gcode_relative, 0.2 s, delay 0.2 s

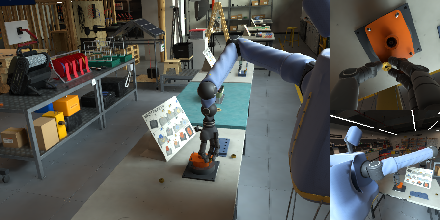R 541 -254 103, 0 1 -100, -46 -89 -1, 14, tips 0 -18 176, 15 17 178, -15 19 178. Base. Camera 282 1134 871, 31 -89 -33, -95 -31 -5

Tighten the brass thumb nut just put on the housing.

G91 G1 X0.4 Y-0.1 Z-0.1 A0.0 B0.1 C-19.4 S0.1
